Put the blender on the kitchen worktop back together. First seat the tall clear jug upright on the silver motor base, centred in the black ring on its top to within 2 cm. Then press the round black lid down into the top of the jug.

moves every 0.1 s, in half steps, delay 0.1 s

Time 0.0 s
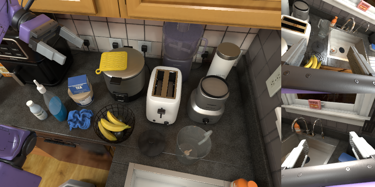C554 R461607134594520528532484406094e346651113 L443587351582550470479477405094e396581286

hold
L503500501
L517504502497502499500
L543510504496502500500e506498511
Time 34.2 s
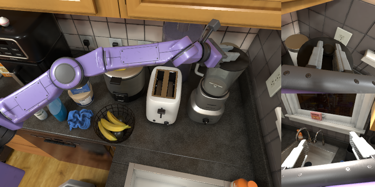C554 R461577134594520528532484406094e347622113 L572607369590531530531500405026e440596338

hold
hold
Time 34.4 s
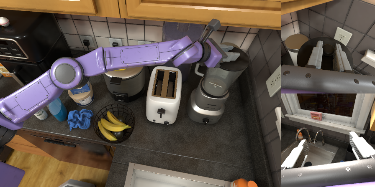C554 R461577134594520528532484406094e347622113 L573607369590531530531500405041e440596338

hold
hold
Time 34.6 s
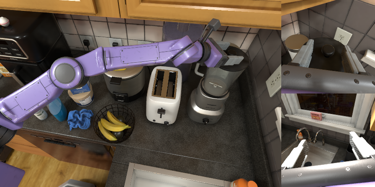C554 R461577134594520528532484406094e347622113 L572607369590531530531500405065e440596338

hold
L488496495
L475490488
L454480479
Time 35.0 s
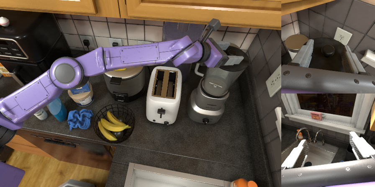C554 R461578134594520528532484406094e347622113 L572607369590531530531500405065e440596339

L437474473e432418530
L417468466e417410532
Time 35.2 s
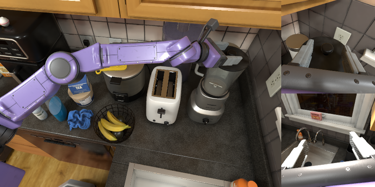C554 R461578134594520528532484406094e347622113 L570605368590531530531500405065e437591341

L407464460e408416532
L405464461
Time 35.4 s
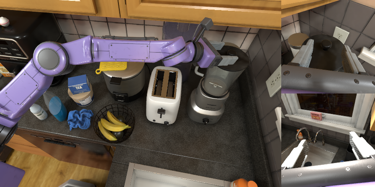C554 R461577134594520528532484406094e347622113 L564603365590531530531500405065e430584344

L414468463
L428474469
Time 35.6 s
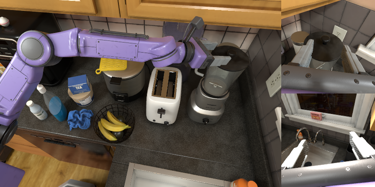C554 R461578134594520528532484406094e347622113 L556600362590531530531500405065e423577346

L445480475
L465486483
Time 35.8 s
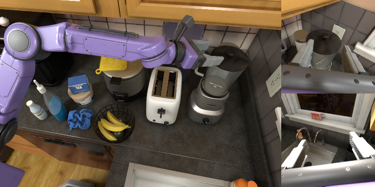C554 R461577134594520528532484406094e347622113 L550597359590531530531500405065e416574349

hold
hold
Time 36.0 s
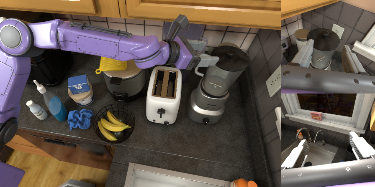C554 R461577134594520528532484406094e347622113 L546596358590531530531500405065e413572350

hold
hold
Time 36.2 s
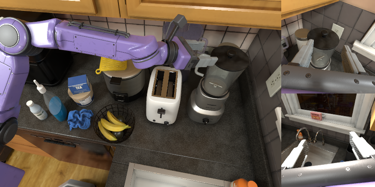C554 R461578134594520528532484406094e347622113 L545596357590531530531500405065e412572350

hold
hold
